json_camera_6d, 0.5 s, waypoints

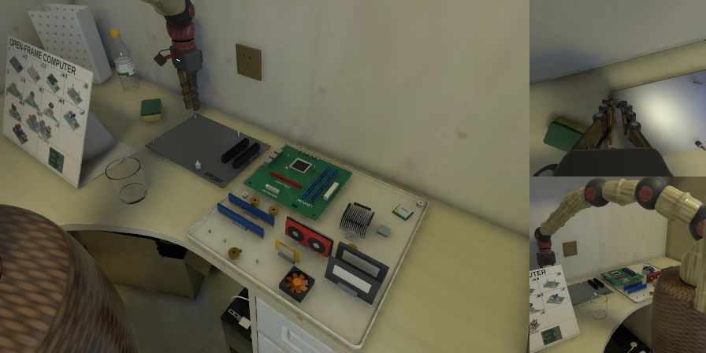R -229 -236 1047, 0 74 67, 68 49 -54, 11. Base. Camera 1379, 0 -73 -68
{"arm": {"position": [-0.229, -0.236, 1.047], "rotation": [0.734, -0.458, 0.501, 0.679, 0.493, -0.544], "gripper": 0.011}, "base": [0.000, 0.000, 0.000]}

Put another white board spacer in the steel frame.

{"arm": {"position": [-0.229, -0.228, 1.053], "rotation": [0.734, -0.458, 0.501, 0.679, 0.493, -0.545], "gripper": 0.008}, "base": [0.000, 0.000, 0.000]}
